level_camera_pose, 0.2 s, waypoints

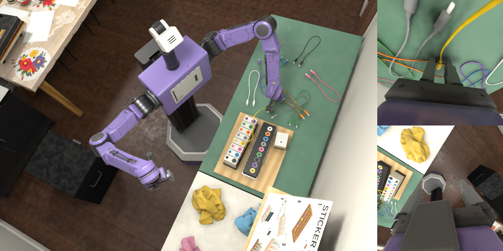R -337 1281 250, 0 100 0, -93 0 -36, 94. L 248 1651 792, 22 94 25, -76 0 65, 25. Base. Camera 2490, -15 92 36, 99 17 0
R416820312500600500407500464094 L562913448522594525424500565025 B500500500

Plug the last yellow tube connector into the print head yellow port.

L562913448522594525424500565000
